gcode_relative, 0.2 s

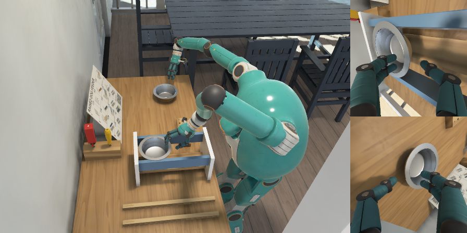R 341 -673 103, 24 49 -83, 38 74 55, 49, tips 0 -34 145, 12 33 146, -12 33 146. L 418 -12 173, 59 4 -80, -80 0 -59, 50, tips 0 34 145, 12 -33 146, -12 -33 146. Base. Camera 566 958 1283, -11 -72 -68, -99 12 4

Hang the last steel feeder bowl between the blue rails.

T1 G91 G1 X0.0 Y0.0 Z0.0 A0.0 B0.0 C0.0 S49.5
T2 G91 G1 X-18.7 Y-1.1 Z26.0 A0.0 B0.0 C0.0 S50.0
